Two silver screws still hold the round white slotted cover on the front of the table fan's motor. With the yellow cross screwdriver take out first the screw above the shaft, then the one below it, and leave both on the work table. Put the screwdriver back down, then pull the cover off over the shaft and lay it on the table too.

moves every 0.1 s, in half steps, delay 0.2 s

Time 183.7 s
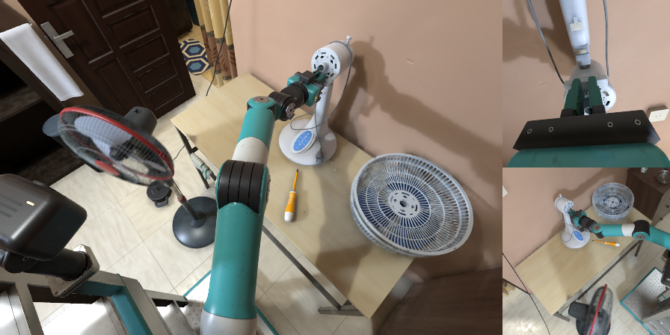C559 R548627405568515571428500569007e492601299

hold
hold
R497500497502500501507
R493498496
R492498493500500500500
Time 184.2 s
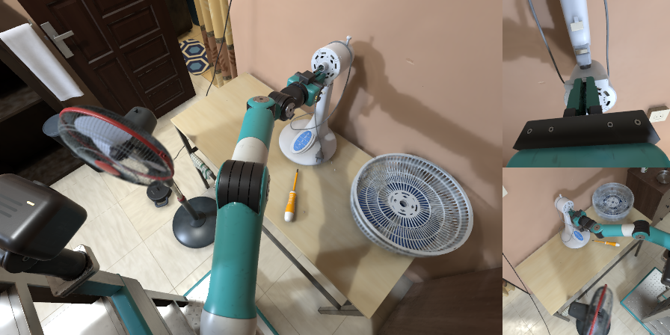C559 R548627405568514571428500569006e492601299

R492498493500500500507
R494498494
hold
hold
hold
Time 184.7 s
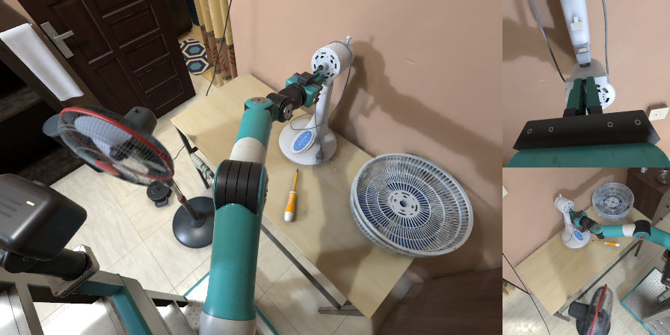C559 R547627403568515571428500569006e491599298

R492498493
R481498481498500499500
R473506463495500502500
R472522446489500507500
R484548435480498516500
R501572430469498523500
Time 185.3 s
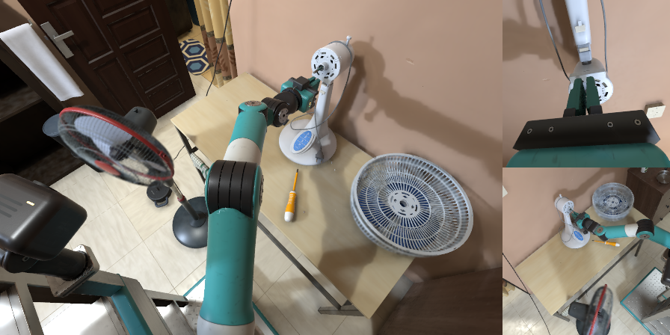C559 R541630394567521571427501569006e488592293

R510584427463500527500
R510584429465502528500
R510584427467502529500
R510580427467502529500
R509582425467504529500
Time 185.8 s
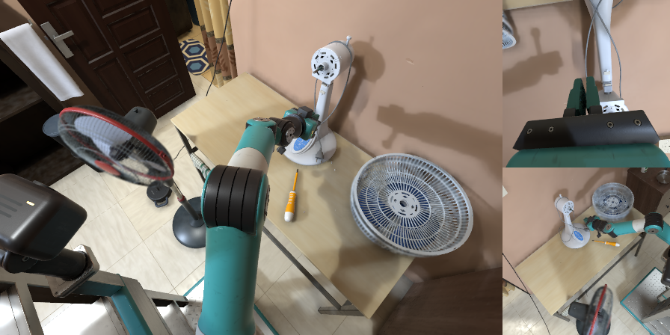C559 R543650376559554560427505568006e493583285

R508582427469504529500
R508582427469504529500
R508580427471504530500
R508578429472504531500
R509580425472506533500
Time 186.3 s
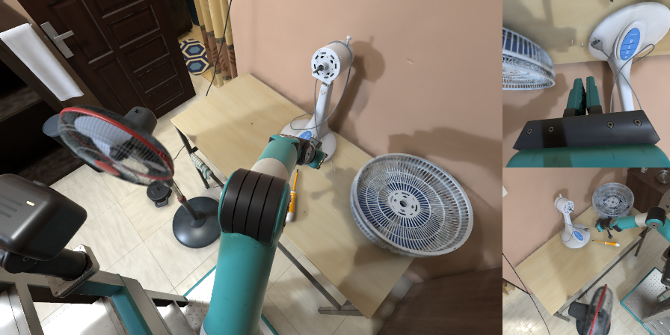C559 R546673356542583538428505569006e500583282

R506578426472506533500
R506578426472506533500
R506574428474506531500
R504572432476506532500
R504566446483506526500
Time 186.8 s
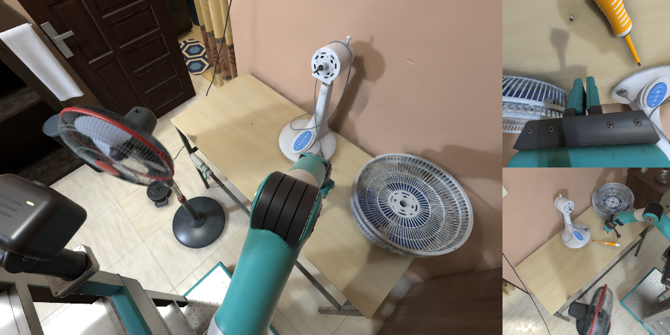C559 R548695336516598512431503572006e513589283

R502556463490504518500
R500542481495502509500
R502530494
R502518501
R500508500500500500511
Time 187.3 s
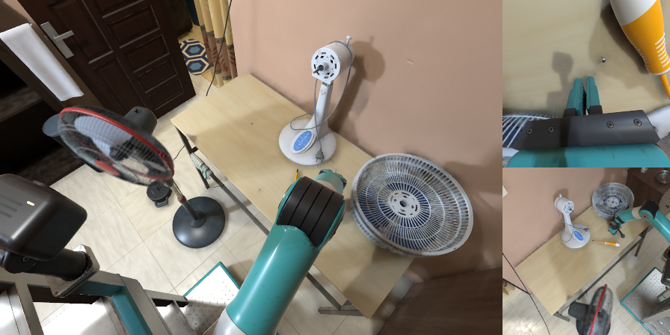C559 R549709327501600502433500574006e521597286

R499502502
hold
R500500500
hold
hold
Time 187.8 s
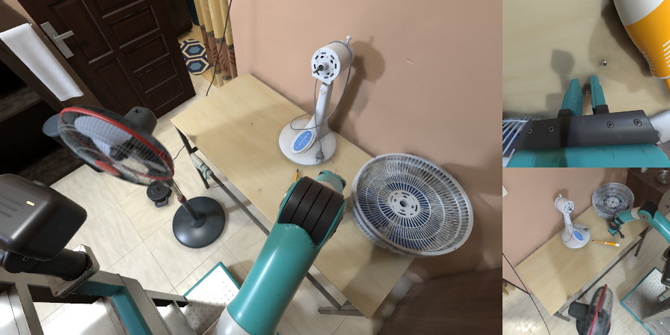C559 R549710327501600502433500574017e522598286

R500482500
R499462502501500498500
R495436515504498493500
R490418530509496486504
R484410547515492475500
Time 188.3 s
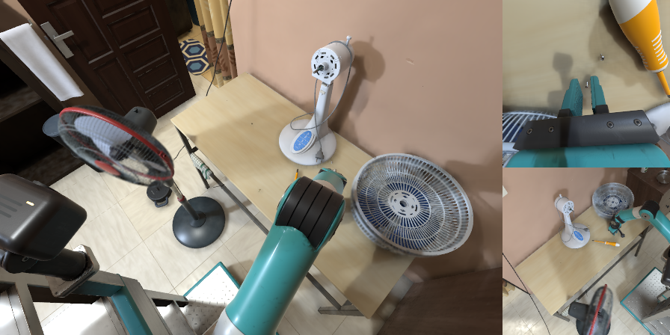C559 R548700329505600504432500573017e519593284

R481416561521490469504
R480414569524490468500
R483414568526492469503
R485416569528492469500
R484414571530492468503
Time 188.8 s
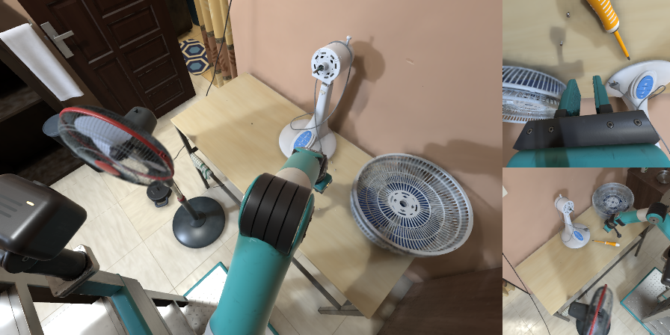C559 R544678344528593524427505569027e503581279

R486412571529494470500
R487410569529496470503
R489412570531496471500
R490414571531496472500
R492410571533498473500
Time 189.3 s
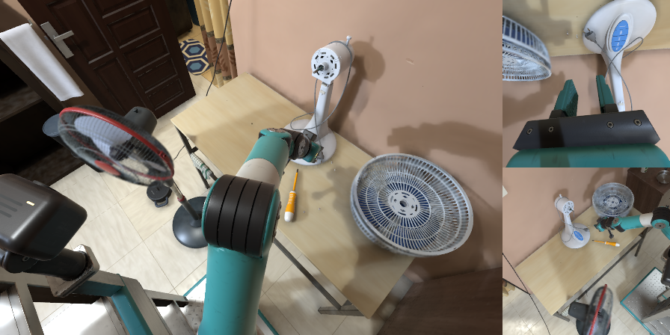C559 R540654363550571549425506566033e493577277

R493412570533498473505
R495410570535500472500
R497412569534502474503
R499412570534502474500
R504418569534502476500
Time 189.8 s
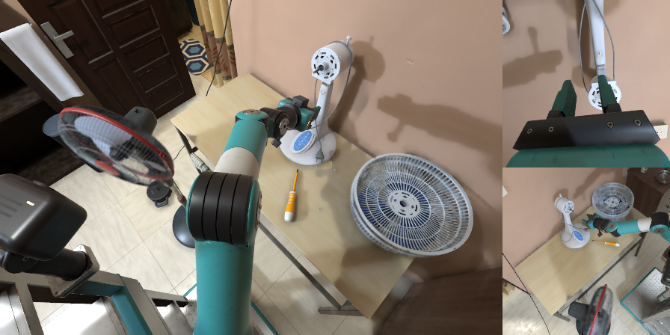C559 R538629383563538567426504567041e487580282

R516444565525502481500
R531472557517502489500
R534492543508502494500
R528502531
R516504516
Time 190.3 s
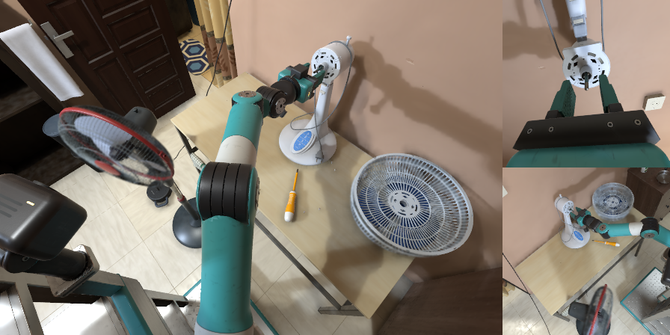C559 R542616399569515571428500569041e488591293

R507504504
hold
hold
hold
R505500504500500500497
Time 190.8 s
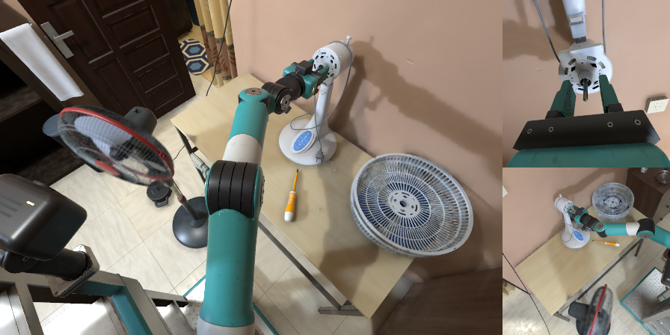C559 R544616401568515571428500569041e490594295

R509502510500500500494
R514504513
R514504515500500500497
R514502513
R511502512
R506500506
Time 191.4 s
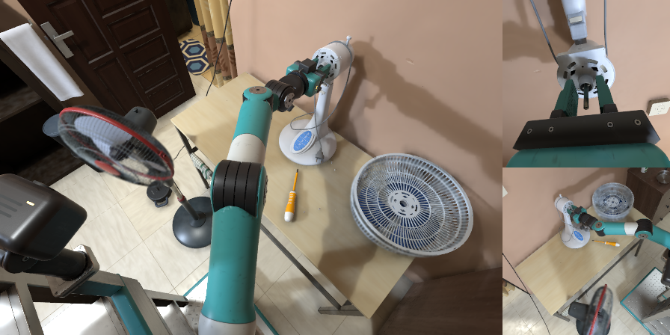C559 R548617405569515571428500569032e492598298

hold
hold
R500500500500500500468
hold
hold
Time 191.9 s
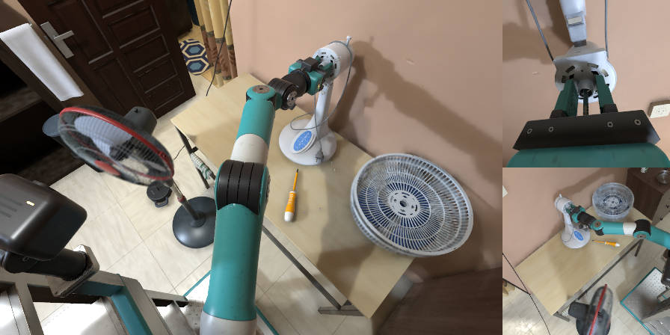C559 R549617405568515571428500569031e492599298

hold
R498500499
R495502496
R492504493
R491506490
R491508490
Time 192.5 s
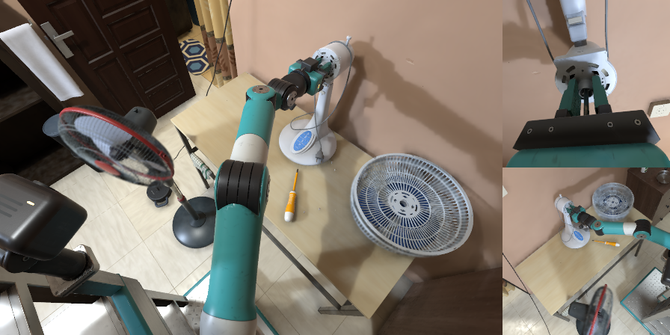C559 R548617405569514571428500569022e492598298

R490510492
R493504496
R497502497
R496502499
hold
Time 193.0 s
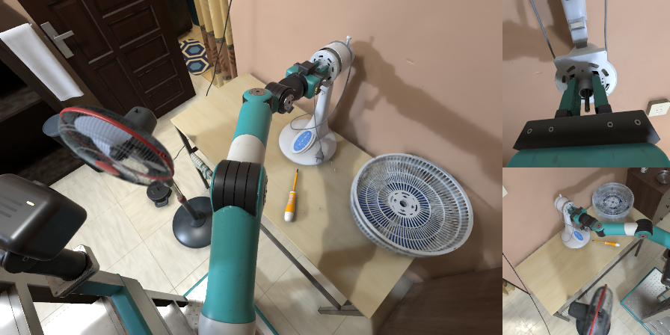C559 R546618403569514571428500569022e491596297

R496498499
R498492499
R498490499
R501492498
hold
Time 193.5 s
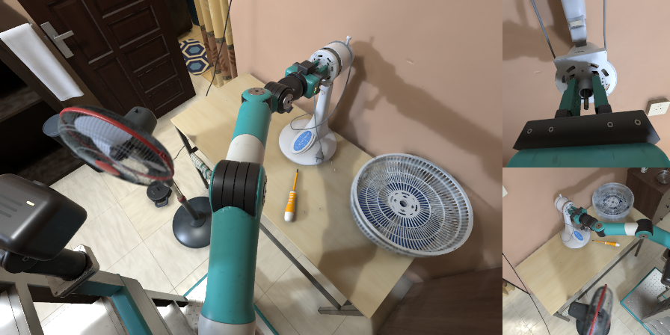C559 R546617403568515571428500569022e491596296

hold
R500498500
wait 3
R489498488
R475494474
R461490461
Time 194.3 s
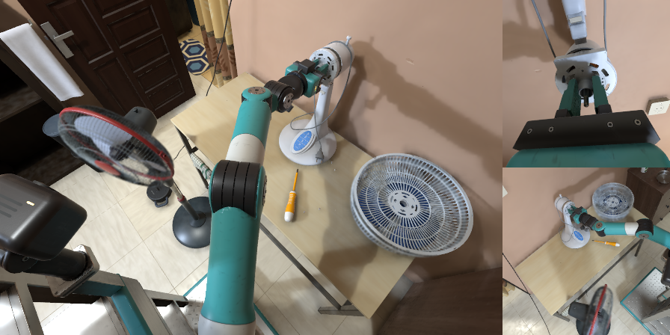C559 R546617402569515571428500569022e490594295

R454494450499500502500
R452500443496500505500
R460518438489500509500
R483552439476500519500
R506584441466502531500
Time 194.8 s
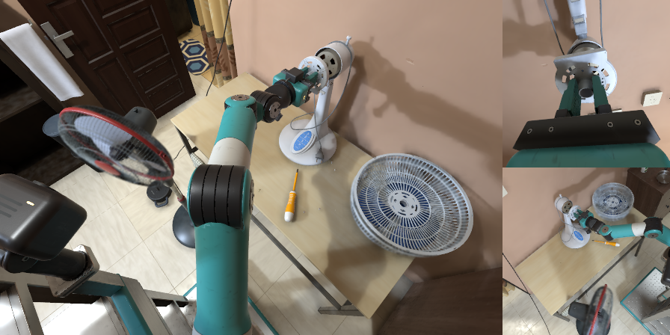C559 R535616390568518571427500569022e484581284

R519602445462504536500
R521604446462504536500
R521606446462504538500
R519602450464504536500
R523602453464504536500
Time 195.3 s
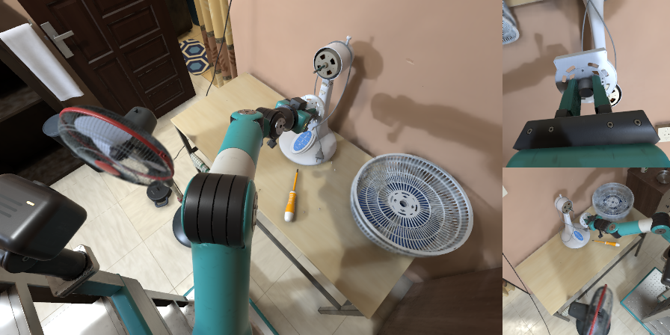C559 R537640374558557558429502570022e490578280

R522600455464506536500
R522600455467506535500
R523600457469504536500
R525602458469504536500
R524598460469504534500
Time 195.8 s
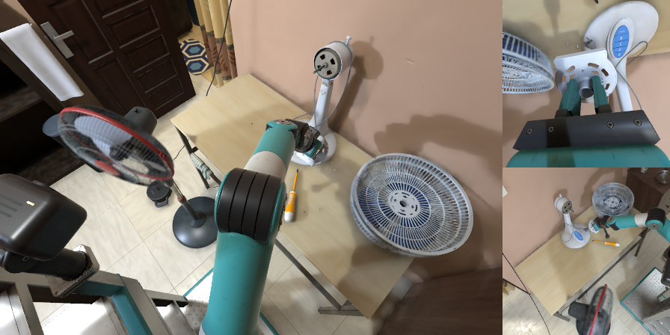C559 R543669361535588531432502573022e502586285

R526600462471502534500
R526596467476500534500
R521586476481500525500
R514574484488500517500
R506554494495500509500
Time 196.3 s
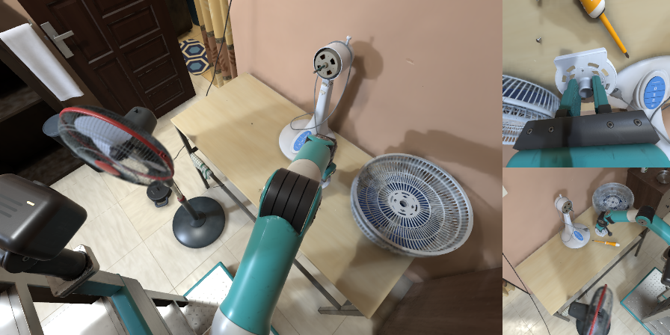C559 R550696351506600504433501574022e517604293

R503534499
R500520500
R500510500500500500520
R498504499
hold
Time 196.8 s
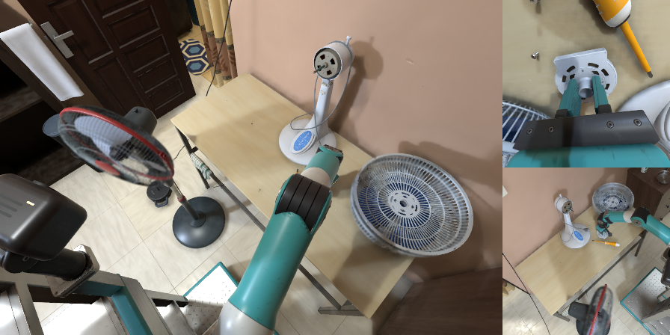C559 R552707350500600500433500574022e521611295

hold
hold
hold
R500484500
R501464503501500498500
R502442513508496494500
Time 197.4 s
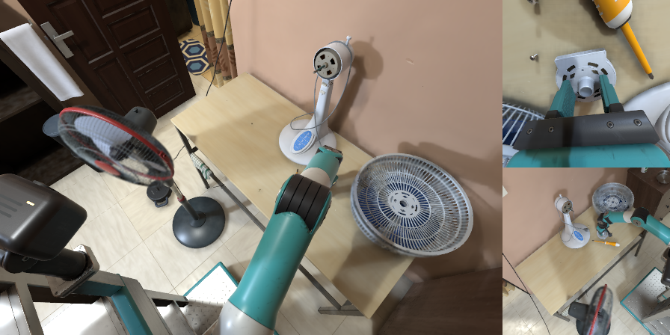C559 R552706350500600500433500574042e520610295

R500430525516490491505
R500436544529484484500
R500452561537480479504
R501458566540478476500
R499454570543476474504
